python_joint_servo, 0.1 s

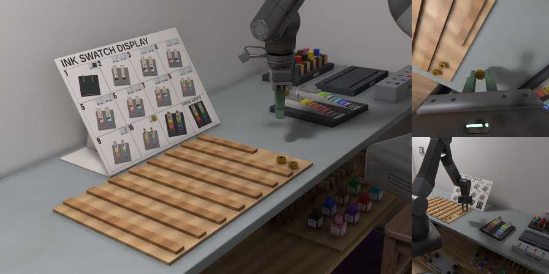R joints -27 42 103 1 35 -34, 462 134 93, 0 1 -100, 87 -50 -1, 20. Torso joints 466. Base. Camera -626 911 566, 82 -43 -37, -48 -88 -4
arm.servo_j([-0.472, 0.734, 1.790, 0.012, 0.615, -0.588])
arm.gripper.move(0.020)
torso.move(0.466)
base.move(0.000, 0.000, 0.000)

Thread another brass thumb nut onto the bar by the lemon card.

arm.servo_j([-0.360, 0.764, 1.716, 0.002, 0.661, -0.622])
arm.gripper.move(0.000)
